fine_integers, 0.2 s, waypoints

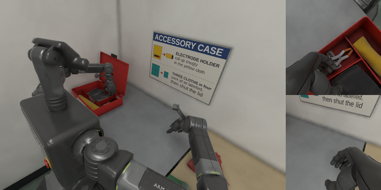R 428 -251 993, -18 52 -84, 98 12 -14, 40, tips 15 20 124, 21 74 126, 4 74 125, -13 75 122, -28 77 109. L 459 385 929, 2 61 -79, 4 79 61, 41, tips 15 -19 124, 21 -75 125, 4 -75 125, -12 -76 122, -28 -77 110. Base. Camera -89 -469 1559, 64 53 -55, 67 -74 5
42792,-25084,99300,-17728,-19157,-3665,3983,1458,1960,12436,2094,7442,12557,391,7444,12521,-1252,7454,12184,-2762,7673,10920,45856,38510,92860,657,29637,10122,4146,1529,-1867,12433,2131,-7508,12531,417,-7519,12529,-1206,-7556,12197,-2790,-7736,10952,0,0,0

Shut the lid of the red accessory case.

42792,-25060,99306,-17723,-19150,-3671,3955,1470,1938,12438,2092,7367,12553,392,7403,12515,-1250,7471,12188,-2745,7636,10908,45770,38278,93308,659,29640,10136,4232,1548,-1877,12435,2129,-7561,12531,419,-7527,12525,-1203,-7574,12200,-2785,-7751,10949,16,6,2
